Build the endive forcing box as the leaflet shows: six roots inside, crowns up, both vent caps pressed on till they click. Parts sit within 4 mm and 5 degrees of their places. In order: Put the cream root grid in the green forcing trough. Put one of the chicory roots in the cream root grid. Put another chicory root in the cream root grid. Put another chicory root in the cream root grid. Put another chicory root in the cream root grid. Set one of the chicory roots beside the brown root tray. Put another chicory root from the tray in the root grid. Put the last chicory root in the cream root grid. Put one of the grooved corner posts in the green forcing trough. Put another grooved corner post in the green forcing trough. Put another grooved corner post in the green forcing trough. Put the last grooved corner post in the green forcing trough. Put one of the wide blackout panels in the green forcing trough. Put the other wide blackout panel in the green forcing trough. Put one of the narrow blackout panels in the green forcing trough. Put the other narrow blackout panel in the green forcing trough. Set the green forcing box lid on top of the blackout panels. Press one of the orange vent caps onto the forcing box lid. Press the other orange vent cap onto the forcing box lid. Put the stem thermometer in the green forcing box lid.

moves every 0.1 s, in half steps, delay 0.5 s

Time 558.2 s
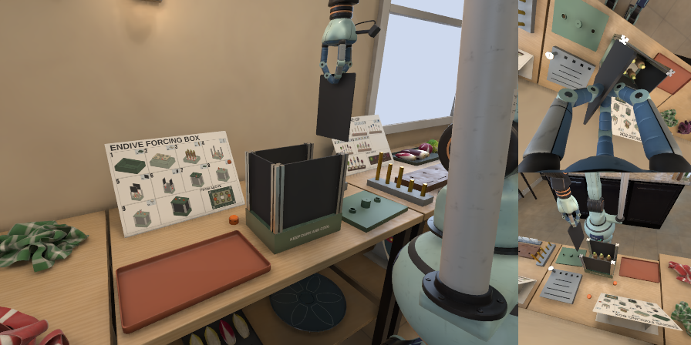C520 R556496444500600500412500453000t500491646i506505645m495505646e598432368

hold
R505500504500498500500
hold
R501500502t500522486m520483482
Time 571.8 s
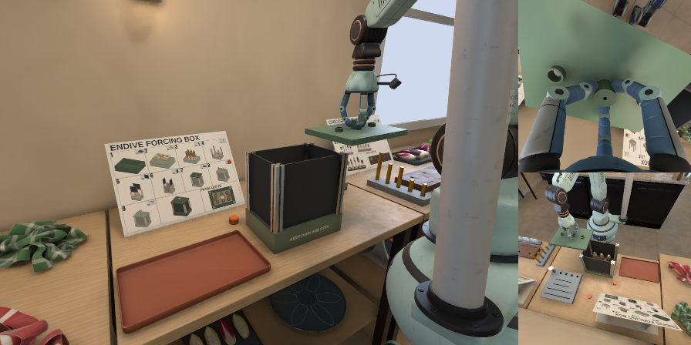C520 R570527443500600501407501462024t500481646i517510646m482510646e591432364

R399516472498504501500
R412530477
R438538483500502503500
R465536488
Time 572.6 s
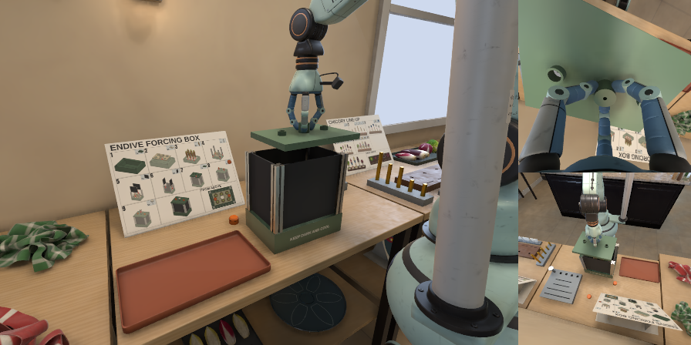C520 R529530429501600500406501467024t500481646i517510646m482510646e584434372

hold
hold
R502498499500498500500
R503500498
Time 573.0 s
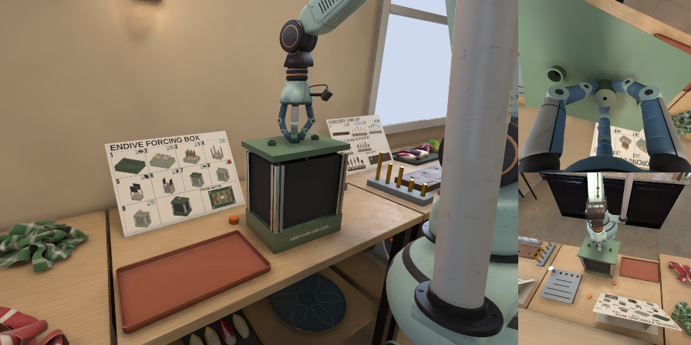C520 R526535428500600500405500468024t500481646i517510646m482510646e582435374

R503504498498496501500
R505504497497496500500
R505506497
R503508498
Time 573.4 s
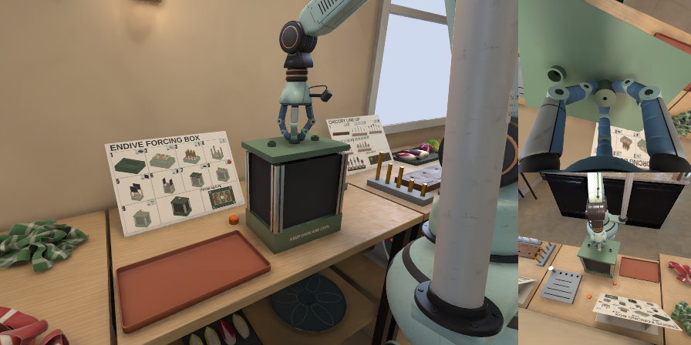C520 R526535428500600500405500468024t500481646i517510646m482510646e582435374

R502508499
R500508500
R499508498
R499508498
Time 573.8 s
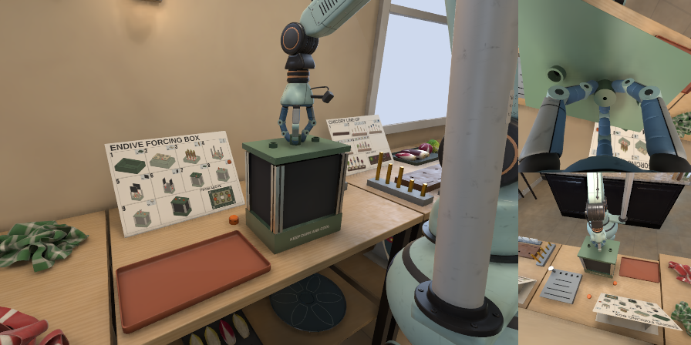C520 R527536428500600499406500466024t500481646i517510646m482510646e582435374

R500508500t499522488m526482481
R500508500
R500506500
hold
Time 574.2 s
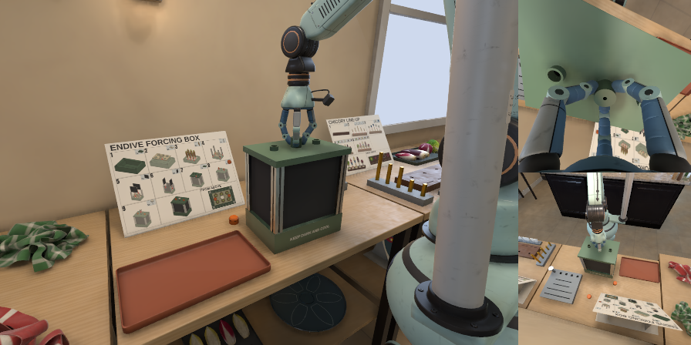C520 R527538427500600499406500466024t500481646i517510646m482510646e581435375

hold
R500500500t499517492i479487488m521487487
Rt500506498i493495497m508495497
Rt500499500i501500500m499500500
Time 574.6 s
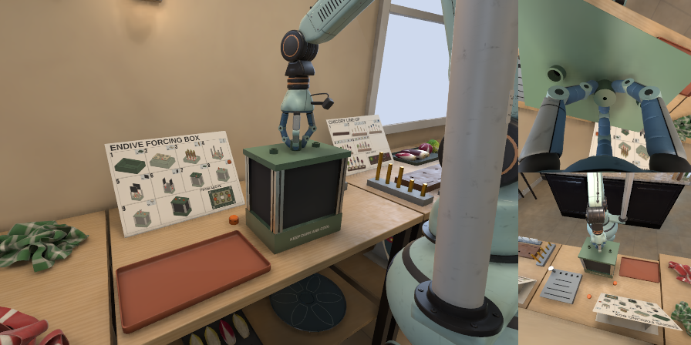C520 R527540427500600499406500466024t500481646i517510646m482509646e581436375

Rt500497500i503502500m497501500
Rt500496500i504502500m496502500
hold
Rt500497500
Rm499501500
R500498500t500496500i503502500m498502500
R500484500
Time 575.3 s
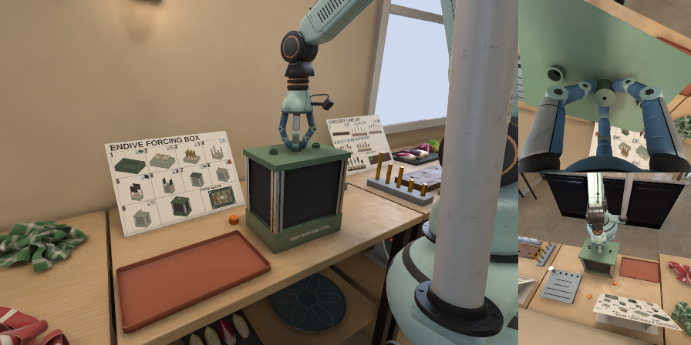C520 R527540427500600499406500466029t500478647i520511646m480511646e581436375

R500466503t500496500i504502500m497503500
R495452511
R490448524
R476464552500502500500
R464488580500504500500
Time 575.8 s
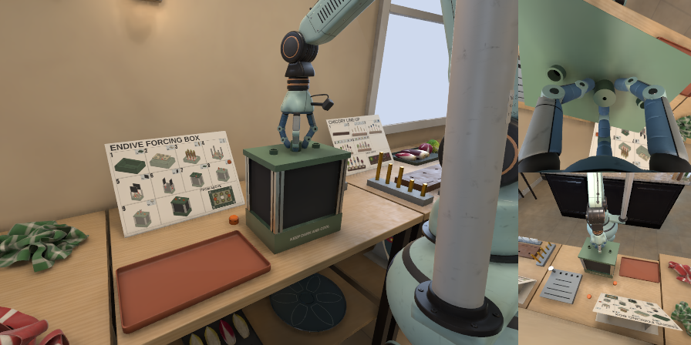C520 R527540427500600499406500466036t500474647i522513646m477512646e581436375

R458514592500504500500
R458532592500504500500
R460550585
R464564580503504500500
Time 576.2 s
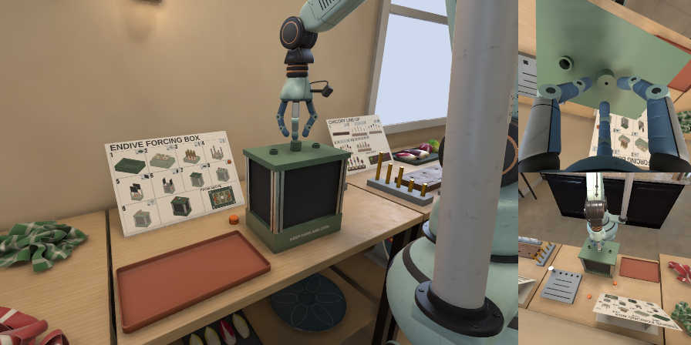C520 R526531430500600499406500466044t500470647i526515646m474515646e582435374

R466572573
R470578568501504502500
R472584564501504502500
R474588560503504500500
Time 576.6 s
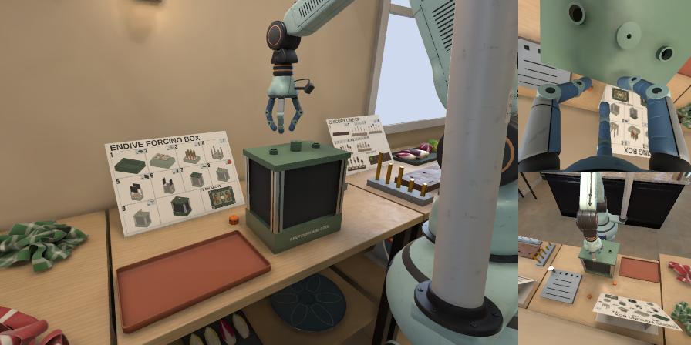C520 R516533451501600498405500469044t500470647i526515646m474515646e568445392

R475590555503506500500
R477592551503506500500
R479594550504506502500
R479596550
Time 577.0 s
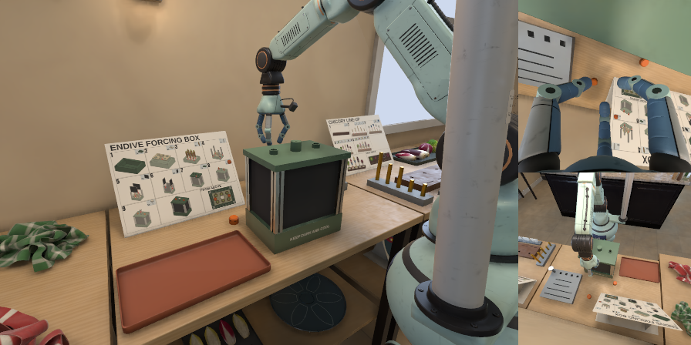C520 R510547464500600498404500471044t500470647i526515646m474515646e560454403

R481596546501504502500
R482594540503504500500
R488584528503504500500
R493566517
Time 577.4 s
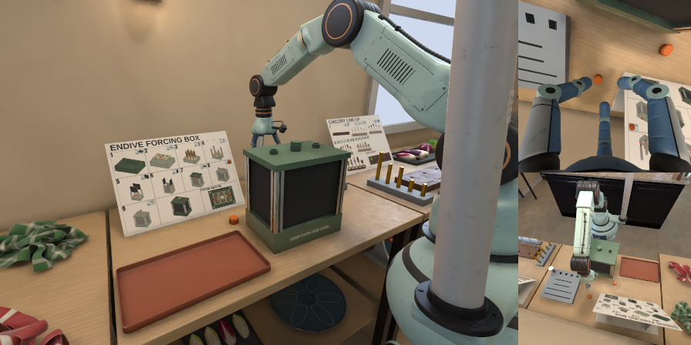C520 R504569478501600499403500475044t500470647i526515646m474515646e551474417

R497540507
R498524501
hold
hold
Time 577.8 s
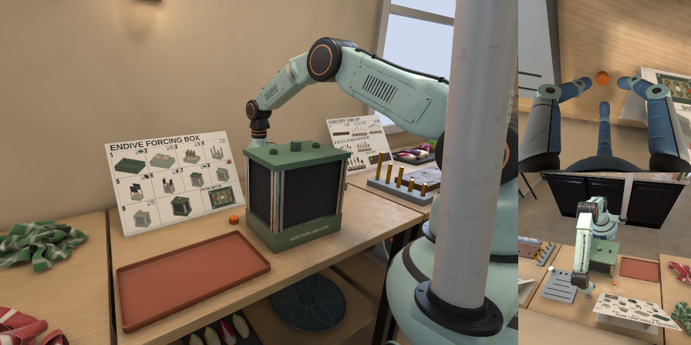C520 R499589488500600499402500478044t500470647i526515646m474515646e546492425

R500500500
hold
R500502500
R498510504
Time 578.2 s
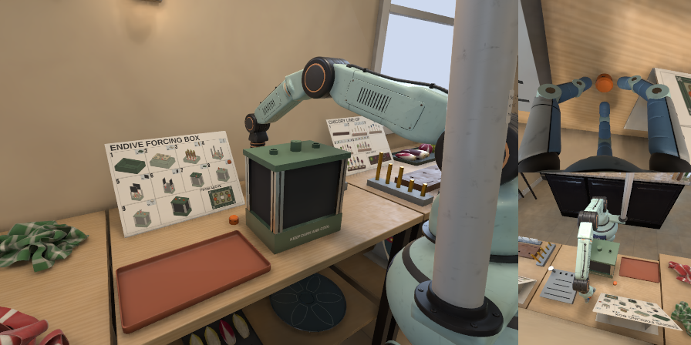C520 R499597489500600500402500479044t500470647i526515646m474515646e545497427

R496520508
R496528508
R496530505t500505500i496498500m504498500
R498524501
R500514500t500505500m504498500
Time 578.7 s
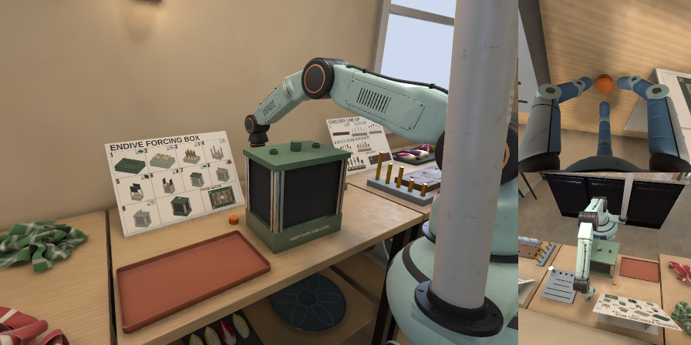C520 R498598490500600500402500479044t500470647i526515646m474515646e545498427

Rt500505500i496498500m504498500
Ri496498500m504498500
Rt500507498i492495497m508495497
Rt500505500i497498500m503498500
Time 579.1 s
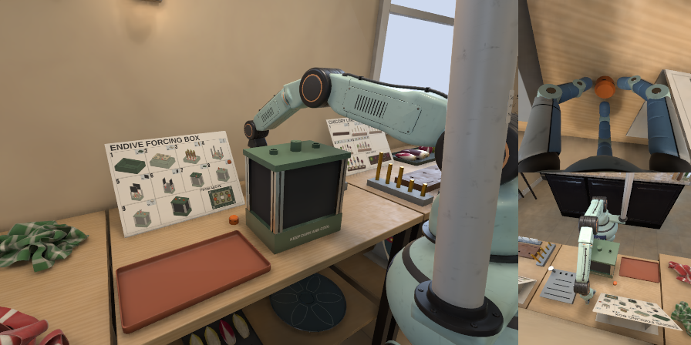C520 R498604491500600500402500479039t500473647i524514646m476514646e544503428

Rt500509496i489494495m511493495
Rt500521490i475486485m525485485
Rt500531480i463479470m537478470
Rt500530480i463479470m537478469
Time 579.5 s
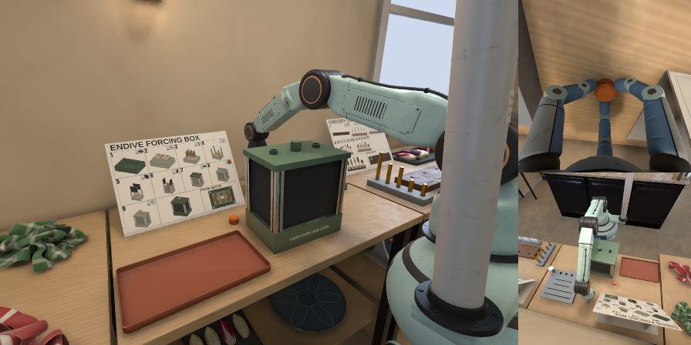C520 R498605491500600500402500479031t500478647i521512646m480512647e544504428

hold
Rt500528482
hold
Rm537479470
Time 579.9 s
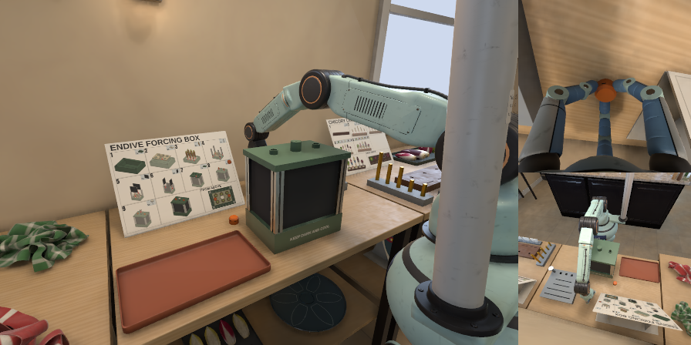C520 R498605491500600500402500479025t500481646i519511645m482511646e544503428

hold
R500498500
R500484500
R499464498
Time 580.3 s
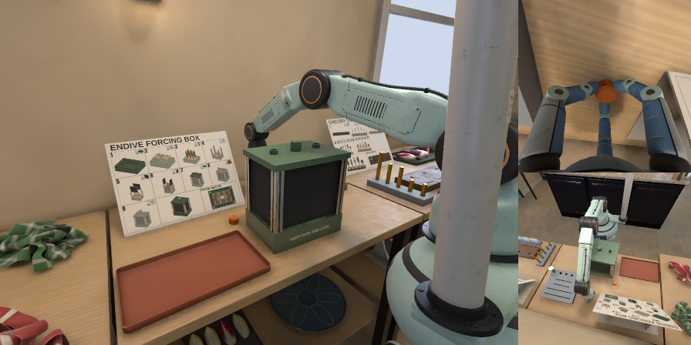C520 R498605491500600500402500479025t500482645i518511645m482511646e544503428

R501436487
R503414476500498500500
R502406462
R504408450499498498500
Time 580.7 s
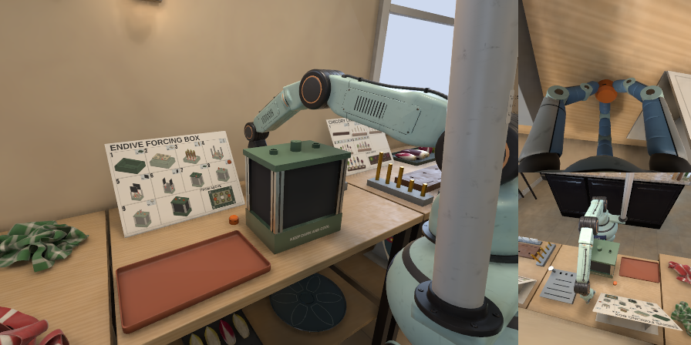C520 R498603491500600500402500479025t500482645i519511645m482511646e544502428

R505408445499496498500
R504414443
R504414440498496501500
R505414438497496500500
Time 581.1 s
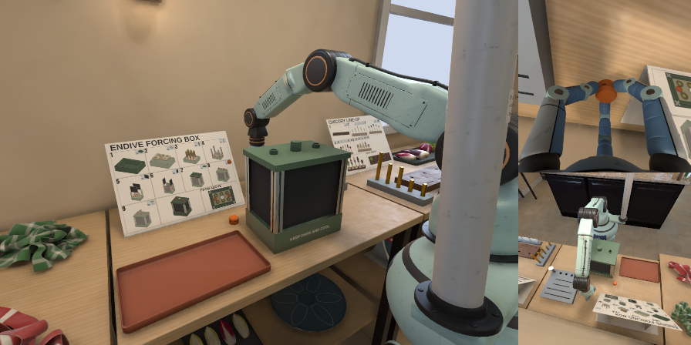C520 R498589487500600501402500478025t500482645i519511645m482511646e546492425

R505416438499496498500
R506418437499496498500
R508418435
R510420431499496498500t500527483m537480469
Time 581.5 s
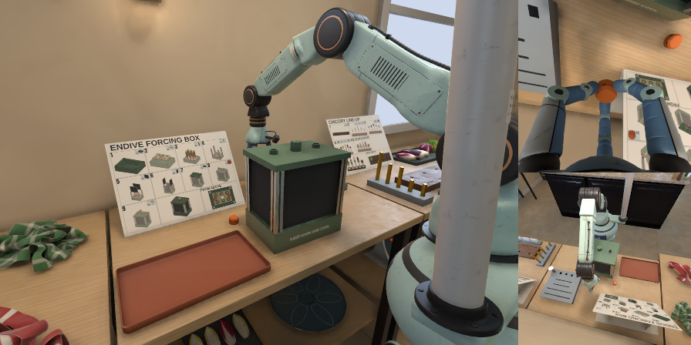C520 R499567473499600501403500476025t500482645i519511645m482511646e551469413

R512426427
R514432423498496501500
R517442417i462480471
R519454410499498498500
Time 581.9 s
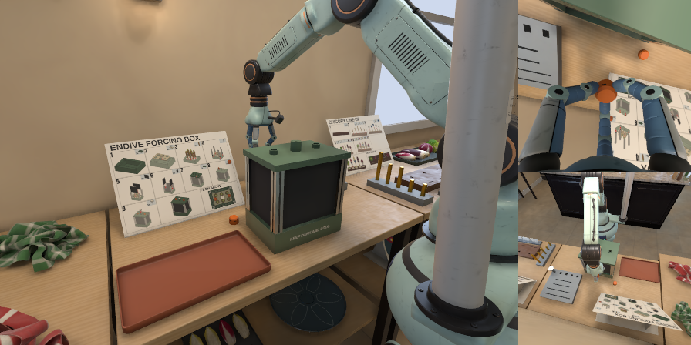C520 R501549459500600500404500473025t500482645i519511645m482511646e557455401

R523470405499498498500
R523488405499496498500
R520508424
R514524448497498500500
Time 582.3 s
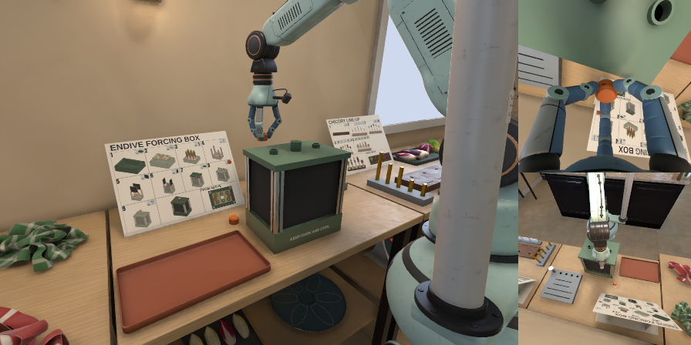C520 R504535444499600501404499471024t500482645i519511645m483511645e564446391

R506526474
R501518492
Rt500527484i462481471
R500502500
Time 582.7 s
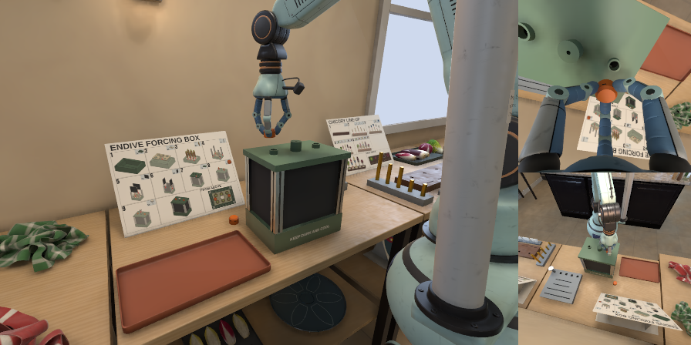C520 R509531422500600501405500468025t500482645i519511645m482511645e576437376

hold
hold
R500502500
R503504500501500502500
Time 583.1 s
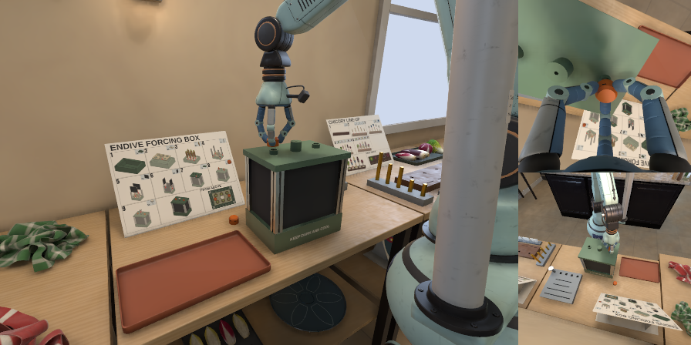C520 R510535419500600500405500468024t500482645i519511645m482511645e576437375

R503508500501500504500
R504508499
R503508500500500503500
R503510500501500502500i461481470
R501512502501500502500
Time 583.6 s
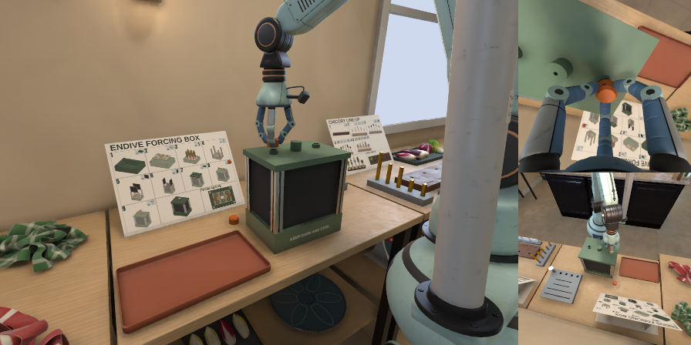C520 R510535419500600500405500468025t500482645i519511645m482511645e576437375

R500510500
R500510500
R500510500
R500510500
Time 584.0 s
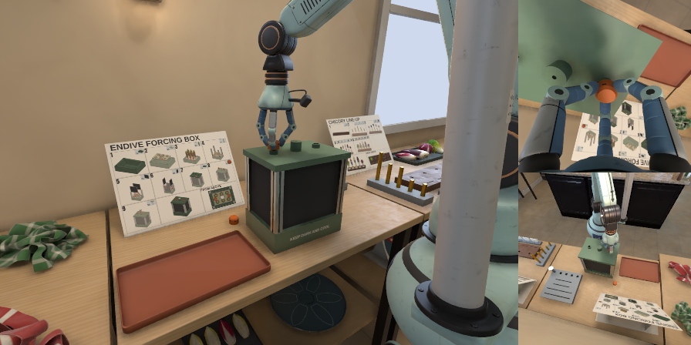C520 R511538419497600500405498468025t500482645i519511645m482511645e577436375

R500510500
R500512500
R500516500t500526484m538481469
R500518500
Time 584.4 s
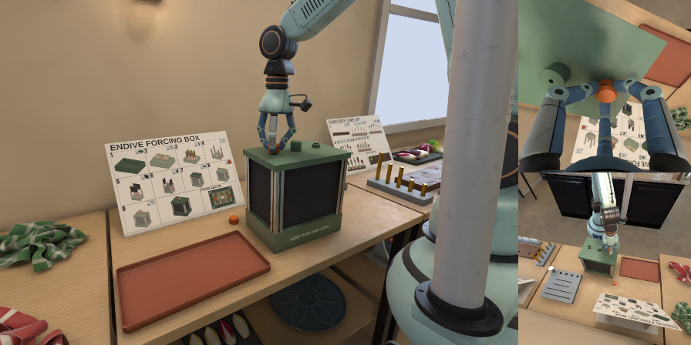C520 R511540419497600501405497468025t500482645i519512645m482511645e576437376

R500522500
R500526500t500528482i464478471m536478471
R500528500
R500532500
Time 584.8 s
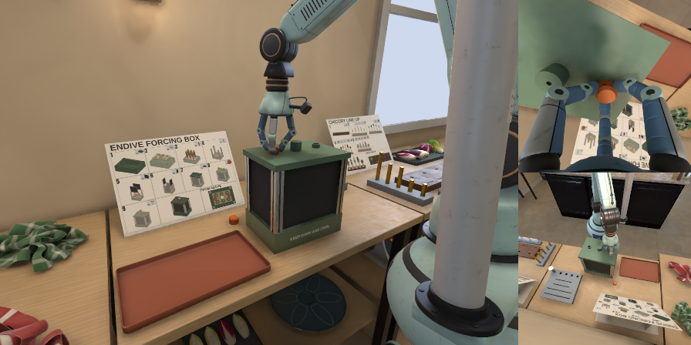C520 R511541419496600501405497468024t500482645i519512645m482511645e576437376

R500536500
R497502502500500500500
R498500501499500498500
R498504501
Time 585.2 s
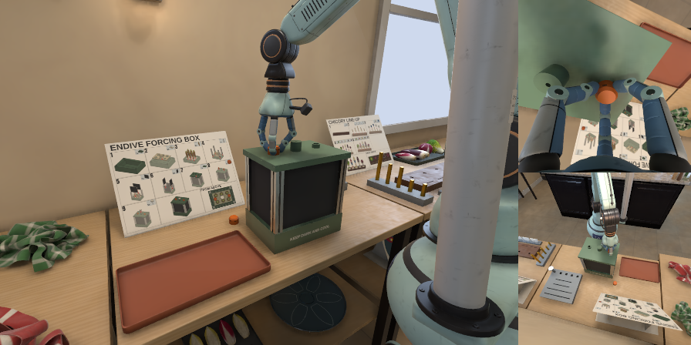C520 R511541419496600501405496468024t500483644i519511645m482511645e576437376

hold
hold
hold
R500500500
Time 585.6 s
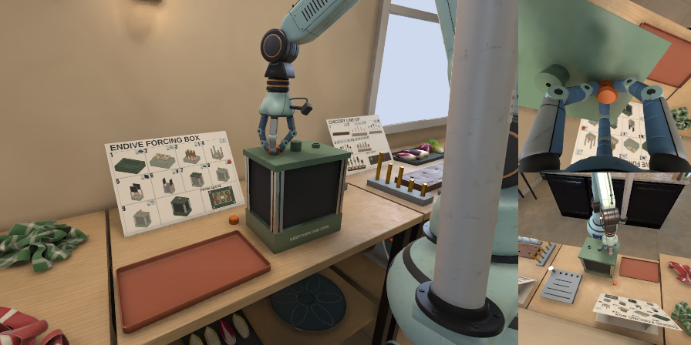C520 R511541419496600501405496468024t500483644i519511645m481510645e576437376

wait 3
Rt500526484i465480474m535480473
Rt500513494i481489491m519489490
Rt500499500i500500501m500500501
Rt500498500i502501500m498501500
Rt500496500i503502500m497502500
Ri503501499m497502499
hold
hold
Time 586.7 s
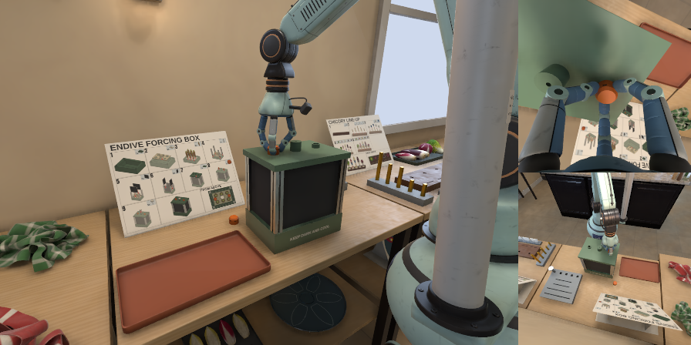C520 R511541419496600501405497468025t500482644i519512645m481510646e576437376

Rt500497501i500500501
R500490500t500494501i501501501m498501501
R500474500i502501501
R491460504497492500500t500495501i502501501m498502501
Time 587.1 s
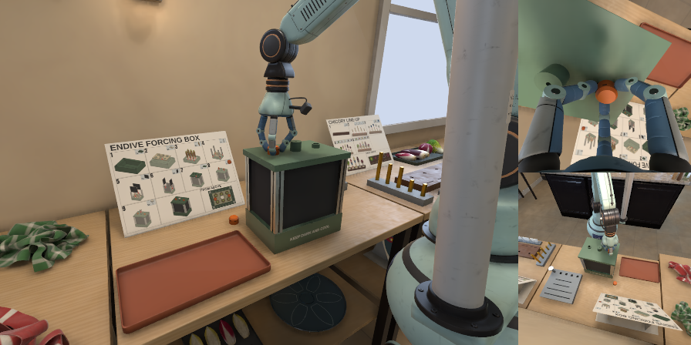C520 R511541419496600501405497468033t500478645i522513645m478512646e576437376

R475452513494480499500i502501501
R449462529492468499500t500498501m499501500
R423480543490460500500
R411508547490458500500
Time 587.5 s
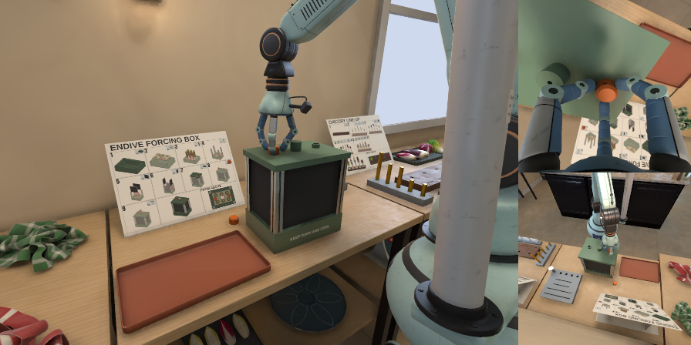C520 R511538419496600501405497468039t500473645i524514646m476513646e577436375

R411534547490458500500m499500500
R420556543492460499500
R429574538492464499500
R441584535492468499500
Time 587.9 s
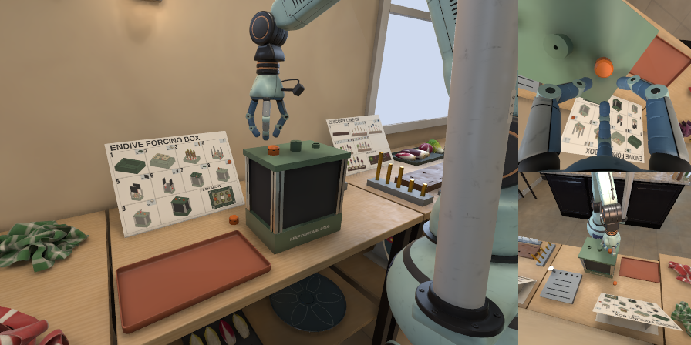C520 R500530424498600494415495448043t500470646i525515647m475515646e569440381

R452594529494470499500
R463600524496472501500
R473604517497474500500
R485606510497478500500
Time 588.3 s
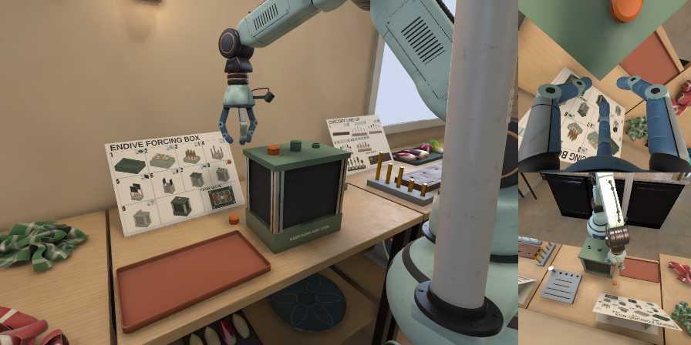C520 R483541434502599487434492426043t500470647i525515647m474515646e549455394

R497608502497480500500
R510608493497482500500
R521604485500486500500
R523590484500488500500
